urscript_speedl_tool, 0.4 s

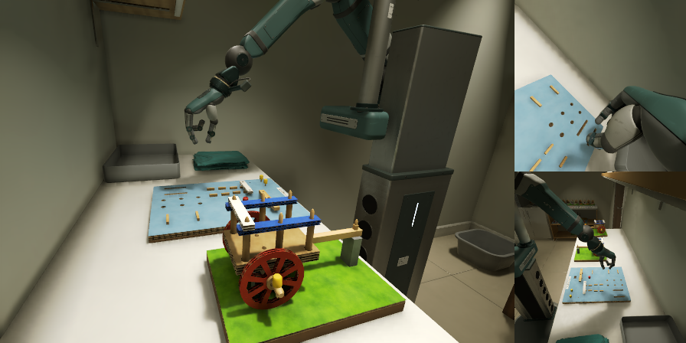R -149 137 711, 2 100 3, -93 3 -37, 10, tips 15 29 124, 15 65 126, 6 43 74. Base. Camera 326, 1 30 95, 100 -5 0

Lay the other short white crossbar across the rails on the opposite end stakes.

speedl(in_tool([-0.001, -0.079, 0.065, -0.02, 0.01, 0.03]), a=5)
rq_move(228)
set_thumb([0.000, 0.000, 0.000])
set_index([0.000, 0.000, 0.000])
set_middle([0.000, 0.000, 0.000])
set_base([0.000, 0.000, -0.002])
